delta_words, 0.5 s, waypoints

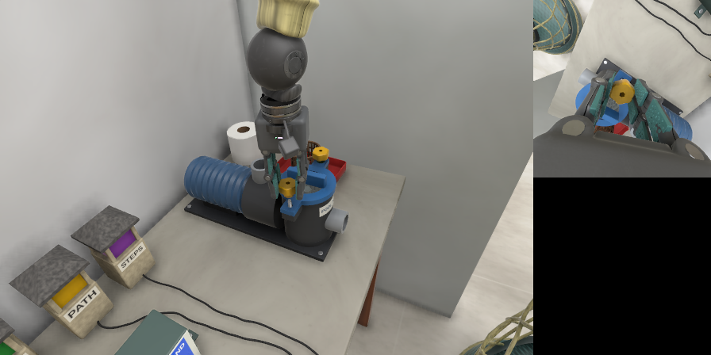R -2 377 455, 0 100 0, -98 0 20, 34. Base. Camera 596, -7 62 78, 99 11 0

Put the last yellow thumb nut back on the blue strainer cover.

R right 1 down 7 near 1 ccw 44 close 4 B500500500
